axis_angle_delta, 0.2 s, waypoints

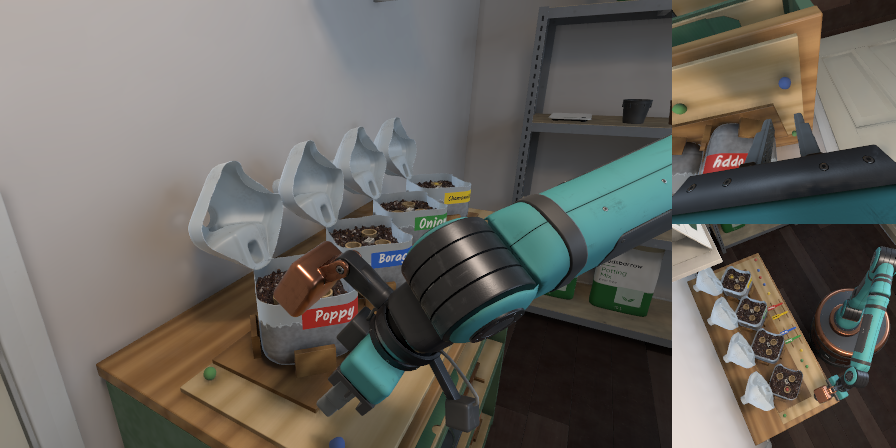R 410 559 88, 55 18 -82, -32 95 -1, 29. Camera 124 787 436, 73 -59 -36, -64 -77 -2

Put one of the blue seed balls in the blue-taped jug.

position: -1.7 0.5 -2.6; rotation: 0.01 0.95 0.31 0.3
